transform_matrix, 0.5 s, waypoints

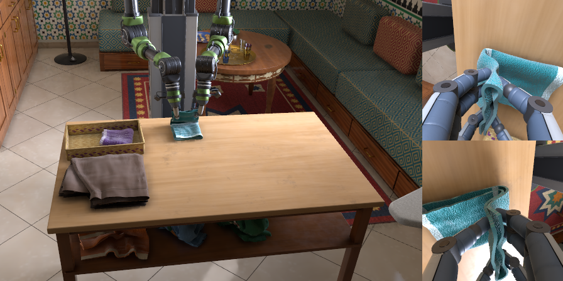R 431 -45 78, -30 16 -94, -95 4 31, 2, tips 0 -10 146, 12 10 149, -12 9 149. L 430 40 80, -30 -16 -94, 95 3 -31, 1, tips 0 9 146, 12 -10 148, -12 -9 148. Base. Camera 2204 -292 1036, -83 19 -52, 19 98 5
right matrix: -0.086 -0.949 -0.304 0.431 -0.986 0.039 0.160 -0.045 -0.140 0.314 -0.939 0.078; gripper: 0.002; thumb: 0.000 -0.010 0.146; index: 0.012 0.010 0.149; middle: -0.012 0.009 0.149
left matrix: -0.077 0.950 -0.301 0.430 0.987 0.031 -0.155 0.040 -0.138 -0.309 -0.941 0.080; gripper: 0.001; thumb: 0.000 0.009 0.146; index: 0.012 -0.010 0.148; middle: -0.012 -0.009 0.148
base: 0.000 0.000 0.000

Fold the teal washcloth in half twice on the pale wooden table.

right matrix: -0.119 -0.875 -0.469 0.464 -0.985 0.047 0.164 -0.047 -0.121 0.481 -0.868 0.061; gripper: 0.000; thumb: 0.000 0.000 0.143; index: 0.012 -0.001 0.144; middle: -0.012 -0.001 0.145
left matrix: -0.110 0.875 -0.472 0.463 0.987 0.042 -0.152 0.040 -0.113 -0.483 -0.868 0.064; gripper: 0.000; thumb: 0.000 -0.001 0.142; index: 0.012 -0.002 0.145; middle: -0.012 0.001 0.145
